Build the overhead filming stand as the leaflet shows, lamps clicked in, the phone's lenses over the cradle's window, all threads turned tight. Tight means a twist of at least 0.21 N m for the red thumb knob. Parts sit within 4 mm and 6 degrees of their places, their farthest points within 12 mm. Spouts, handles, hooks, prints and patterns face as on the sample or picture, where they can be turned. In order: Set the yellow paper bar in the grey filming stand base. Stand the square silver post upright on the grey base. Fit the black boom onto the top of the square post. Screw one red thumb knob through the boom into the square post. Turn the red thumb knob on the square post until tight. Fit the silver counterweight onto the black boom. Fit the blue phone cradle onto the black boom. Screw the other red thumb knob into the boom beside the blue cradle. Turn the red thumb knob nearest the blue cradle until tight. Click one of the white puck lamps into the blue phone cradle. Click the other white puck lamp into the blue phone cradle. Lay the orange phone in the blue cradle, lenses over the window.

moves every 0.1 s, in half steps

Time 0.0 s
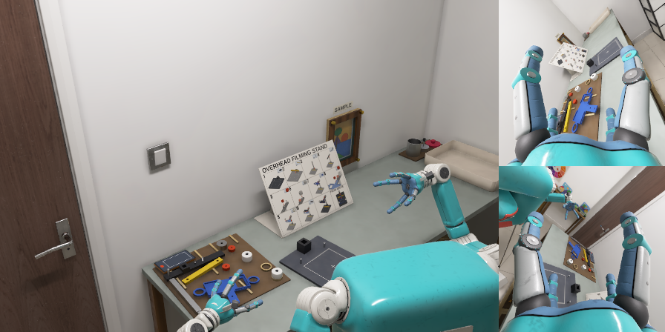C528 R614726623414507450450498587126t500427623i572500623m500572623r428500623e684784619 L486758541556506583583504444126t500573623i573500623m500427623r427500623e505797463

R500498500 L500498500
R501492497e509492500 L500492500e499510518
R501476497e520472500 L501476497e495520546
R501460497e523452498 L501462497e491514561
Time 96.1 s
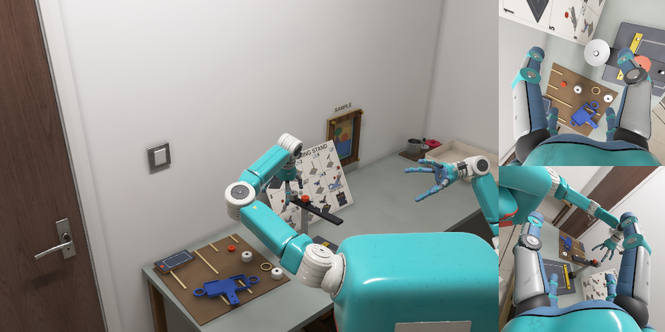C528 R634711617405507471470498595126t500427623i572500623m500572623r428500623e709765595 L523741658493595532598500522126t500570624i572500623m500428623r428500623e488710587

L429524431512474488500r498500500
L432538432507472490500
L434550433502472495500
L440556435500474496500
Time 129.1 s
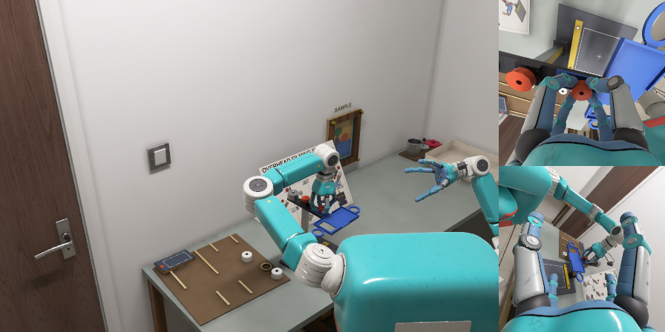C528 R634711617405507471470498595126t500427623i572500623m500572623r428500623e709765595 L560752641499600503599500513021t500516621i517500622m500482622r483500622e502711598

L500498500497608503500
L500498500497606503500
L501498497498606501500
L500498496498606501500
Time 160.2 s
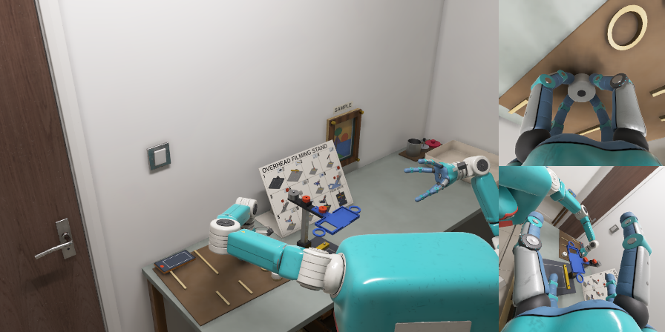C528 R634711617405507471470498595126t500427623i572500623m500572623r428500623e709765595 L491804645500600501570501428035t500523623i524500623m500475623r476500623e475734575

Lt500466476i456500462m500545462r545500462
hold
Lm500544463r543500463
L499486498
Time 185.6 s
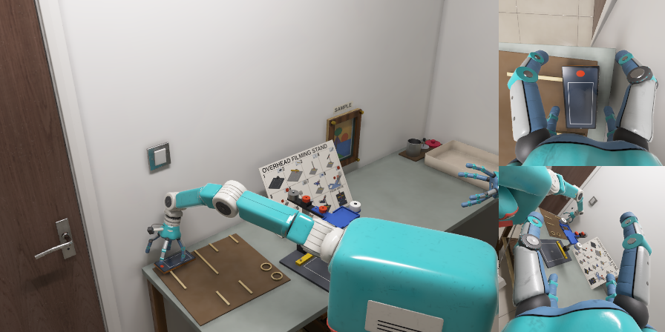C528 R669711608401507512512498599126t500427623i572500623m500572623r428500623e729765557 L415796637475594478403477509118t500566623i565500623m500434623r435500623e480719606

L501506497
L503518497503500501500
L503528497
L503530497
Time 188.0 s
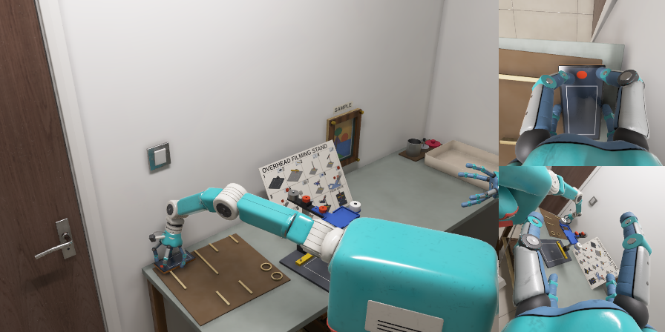C528 R669711608401507512512498599126t500427623i572500623m500572623r428500623e729765557 L415804636475594479403476509079t500534623i522500623m500441623r441500623e480722607

Lt500488500
Lt500488500
Lt500499499i496500498m500505501r506500501
Lt500499498i491500496m500512501r512500501
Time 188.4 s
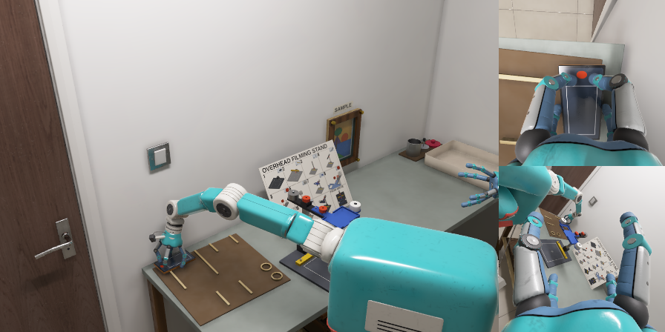C528 R669711608401507512512498599126t500427623i572500623m500572623r428500623e729765557 L415804636475594479403476509069t500524623i518500623m500442623r442500623e480722607

Lt500497497i487500494m500518501r519500501
Lt500494497i488500494m500519500r519500500
hold
Lt500498499i497500498r518500500
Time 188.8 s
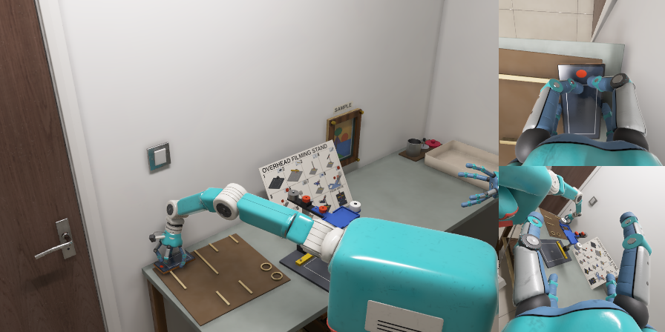C528 R669711608401507512512498599126t500427623i572500623m500572623r428500623e729765557 L415804636475594479403476509062t500519620i506500617m500444623r445500623e480722607

hold
hold
hold
hold
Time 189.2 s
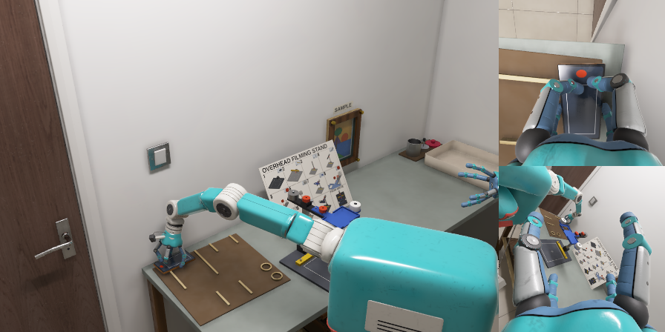C528 R669711608401507512512498599126t500427623i572500623m500572623r428500623e729765557 L415804636475594479403476509062t500519620i506500616m500444623r445500623e480722607

hold
hold
hold
hold
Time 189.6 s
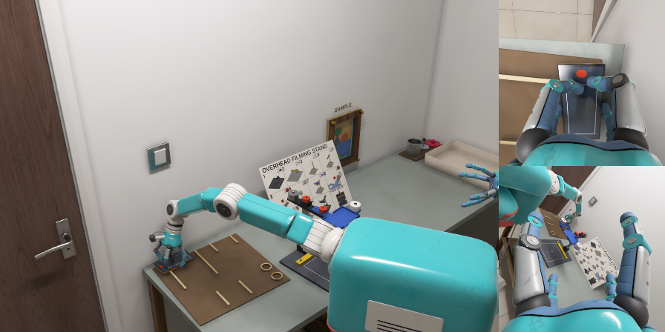C528 R669711608401507512512498599126t500427623i572500623m500572623r428500623e729765557 L415804636475594479403476509062t500519620i506500616m500444623r445500623e480722607

hold
hold
hold
hold
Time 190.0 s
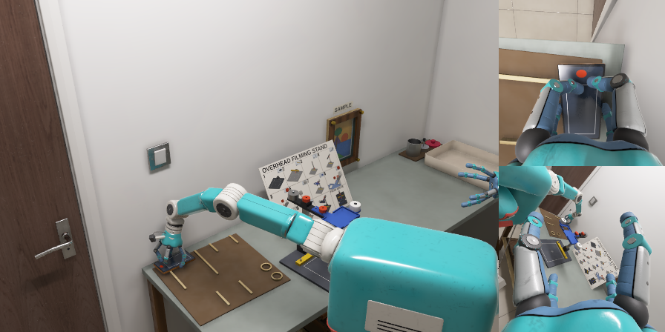C528 R669711608401507512512498599126t500427623i572500623m500572623r428500623e729765557 L415804636475594479403476509062t500519620i506500616m500444623r445500623e480722607

hold
hold
hold
hold
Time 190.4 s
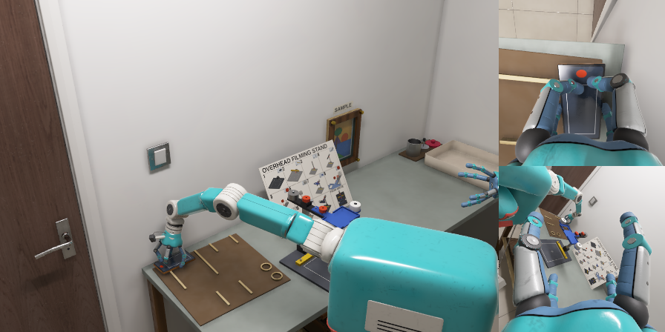C528 R669711608401507512512498599126t500427623i572500623m500572623r428500623e729765557 L415804636475594479403476509062t500519620i506500616m500444623r445500623e480722607

hold
hold
hold
hold
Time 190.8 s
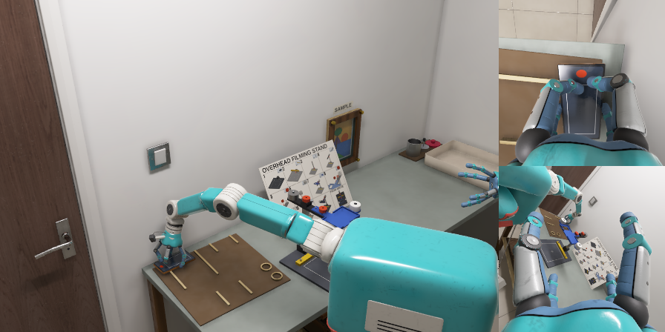C528 R669711608401507512512498599126t500427623i572500623m500572623r428500623e729765557 L415804636475594479403476509062t500519620i506500616m500444623r445500623e480722607

hold
hold
hold
hold
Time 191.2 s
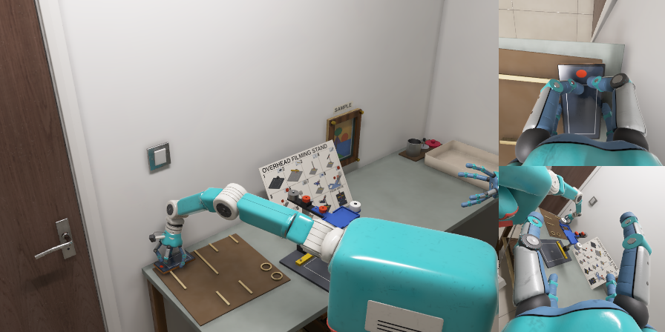C528 R669711608401507512512498599126t500427623i572500623m500572623r428500623e729765557 L415804636475594479403476509062t500519620i506500616m500444623r445500623e480722607

hold
hold
hold
hold
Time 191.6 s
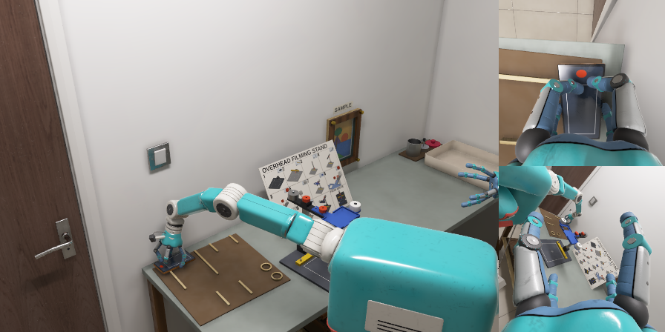C528 R669711608401507512512498599126t500427623i572500623m500572623r428500623e729765557 L415804636475594479403476509062t500519620i506500616m500444623r445500623e480722607

hold
hold
hold
hold
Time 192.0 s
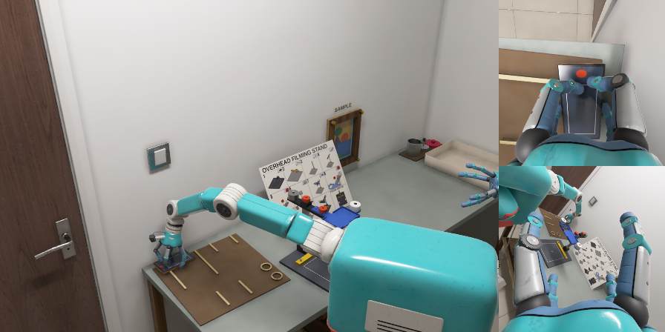C528 R669711608401507512512498599126t500427623i572500623m500572623r428500623e729765557 L415804636475594479403476509062t500519620i506500616m500444623r445500623e480722607

hold
hold
hold
hold
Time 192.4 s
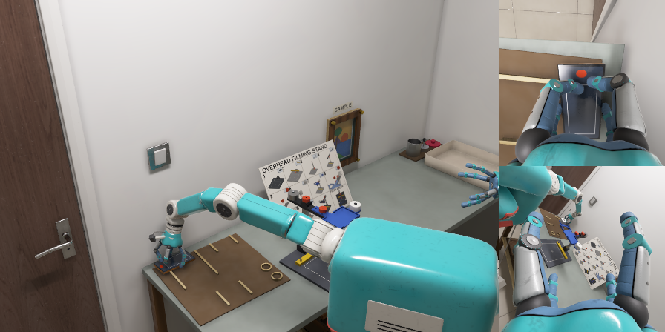C528 R669711608401507512512498599126t500427623i572500623m500572623r428500623e729765557 L415804636475594479403476509062t500519620i506500616m500444623r445500623e480722607

hold
hold
hold
hold
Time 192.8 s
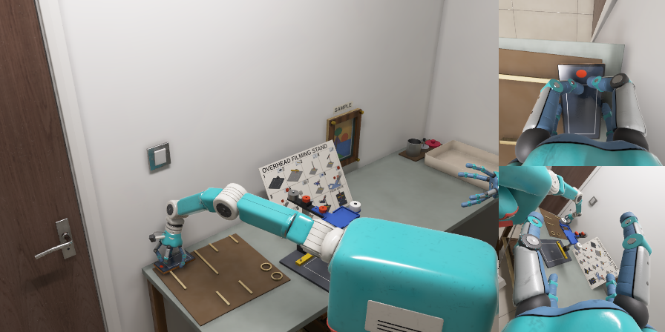C528 R669711608401507512512498599126t500427623i572500623m500572623r428500623e729765557 L415804636475594479403476509062t500519620i506500616m500444623r445500623e480722607

hold
hold
hold
hold
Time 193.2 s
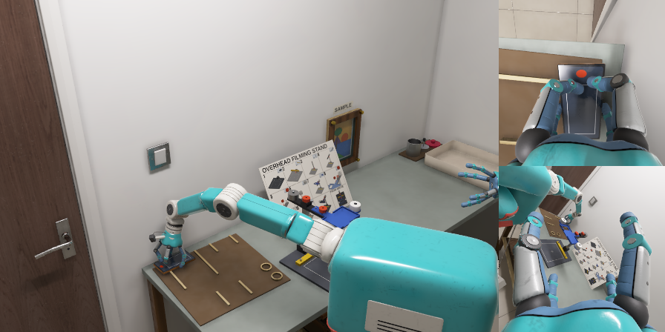C528 R669711608401507512512498599126t500427623i572500623m500572623r428500623e729765557 L415804636475594479403476509062t500519620i506500616m500444623r445500623e480722607

hold
hold
hold
hold
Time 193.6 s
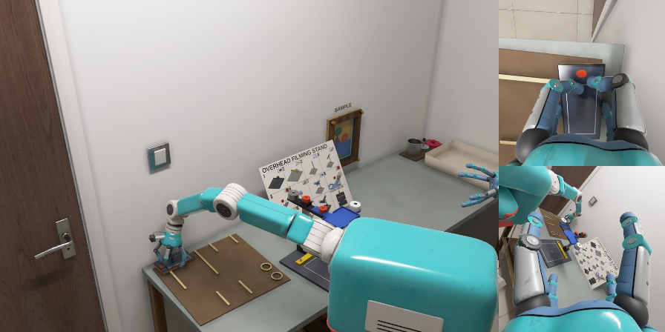C528 R669711608401507512512498599126t500427623i572500623m500572623r428500623e729765557 L415804636475594479403476509062t500519620i506500616m500444623r445500623e480722607

hold
hold
hold
hold
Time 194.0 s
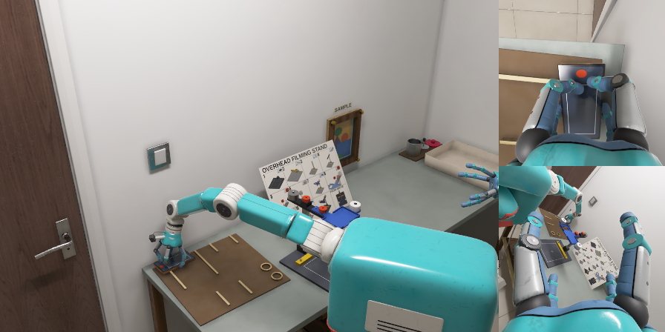C528 R669711608401507512512498599126t500427623i572500623m500572623r428500623e729765557 L415804636475594479403476509062t500519620i506500616m500444623r445500623e480722607

hold
hold
hold
hold
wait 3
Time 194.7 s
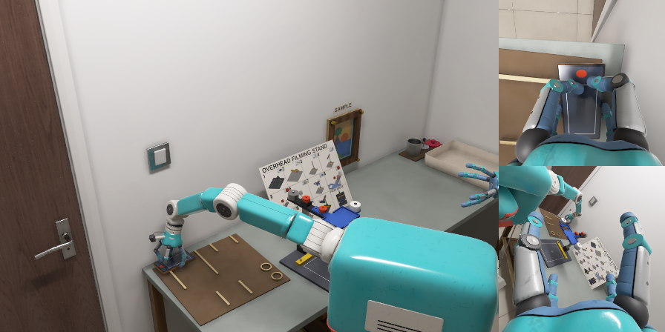C528 R669711608401507512512498599126t500427623i572500623m500572623r428500623e729765557 L415804636475594479403476509062t500519620i506500616m500444623r445500623e480722607

hold
hold
hold
hold
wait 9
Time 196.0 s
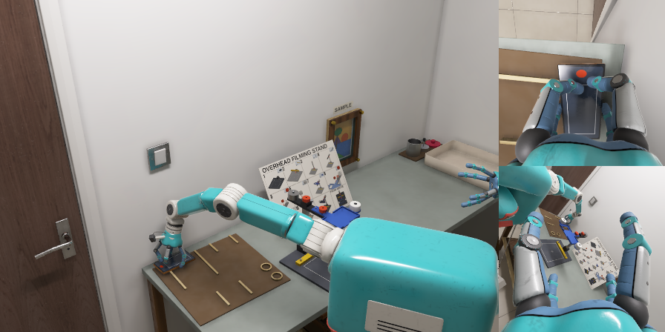C528 R669711608401507512512498599126t500427623i572500623m500572623r428500623e729765557 L415804636475594479403476509062t500519620i506500616m500444623r445500623e480722607

hold
hold
hold
hold
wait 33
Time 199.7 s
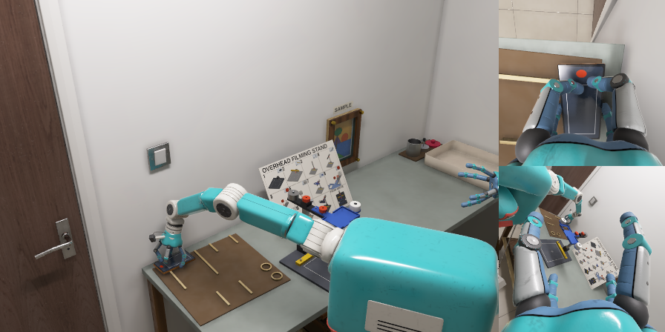C528 R669711608401507512512498599126t500427623i572500623m500572623r428500623e729765557 L415804636475594479403476509062t500519620i506500616m500444623r445500623e480722607

hold
hold
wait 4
L501476497
L504456498502504499500
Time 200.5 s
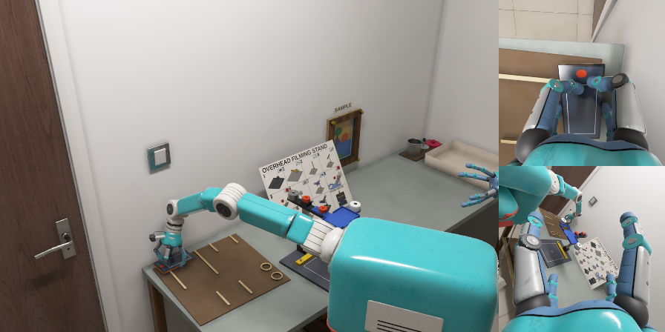C528 R669711608401507512512498599126t500427623i572500623m500572623r428500623e729765557 L416803636475594479403476509062t500519620i506500616m500444623r445500623e480721606

L514448498500514496500
L530450497498526490500
L539452500497532488500
L547454496499534487500
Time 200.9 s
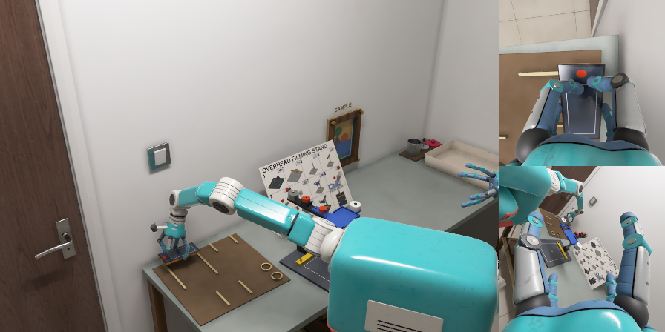C528 R669711608401507512511498599126t500427623i572500623m500572623r428500623e729765557 L421793636476595482405481526062t500519620i506500616m500444623r445500623e477710597

L553456496499534487500
L556458497497534488500
L558462498497534488500
L559462499499534487500
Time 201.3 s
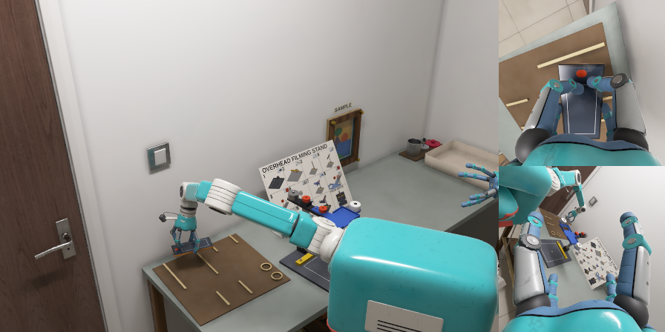C528 R669711608401507512511498599126t500427623i572500623m500572623r428500623e729765557 L434784636480597486414490550062t500519620i506500616m500444623r445500623e475704584

L561462499499534489500
L562464496499534489500
L562464496499536489500
L563464498499536489500
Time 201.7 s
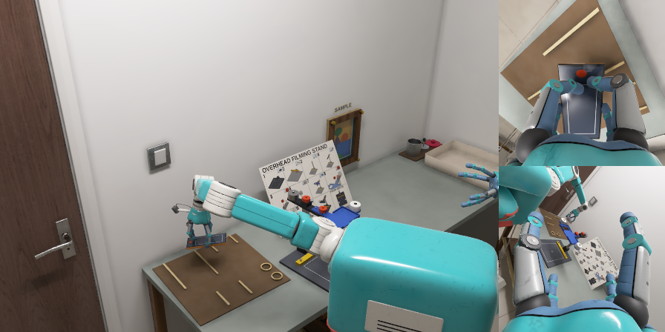C528 R669711608401507512511498599126t500427623i572500623m500572623r428500623e729765557 L447776635484598490431495572062t500519620i506500616m500444623r445500623e475700575

L565466499499536489500
L565466499500534491500
L565466497500534491500
L565466497502536490500
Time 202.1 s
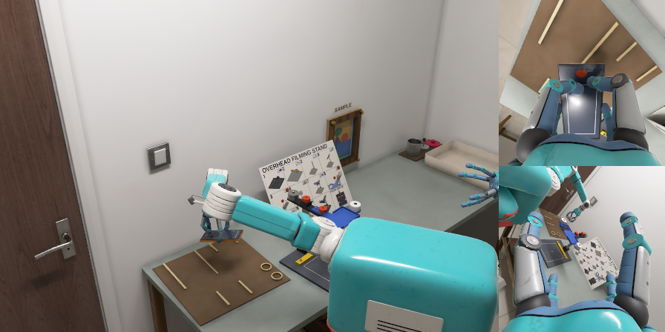C528 R669711608401507512511498599126t500427623i572500623m500572623r428500623e729765557 L462770635487599494453499588062t500519620i506500616m500444623r445500623e475698568

L565466499502536490500
L567468498501536493500
L567468498501534493500e498506486
L568468500501534493500
